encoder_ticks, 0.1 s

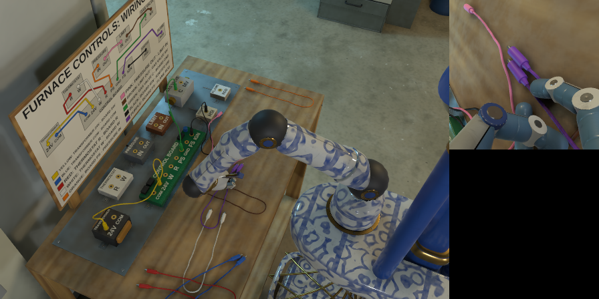R joints -22 51 -1 100 -47 67 -29, 483 -24 858, -8 -77 -64, 7 63 -77, 25, tips 0 28 103, 15 7 146, -15 8 146. Torso joints 537. Base. Camera 127 798 2071, 26 -58 -77, -91 -42 1
1803,2627,2035,3181,1511,2811,1721,25,0,28,103,15,7,146,-15,8,146,537,0,0,2048

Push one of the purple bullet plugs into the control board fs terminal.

1808,2629,2030,3191,1503,2798,1723,34,0,28,103,15,9,146,-24,19,150,537,0,0,2048
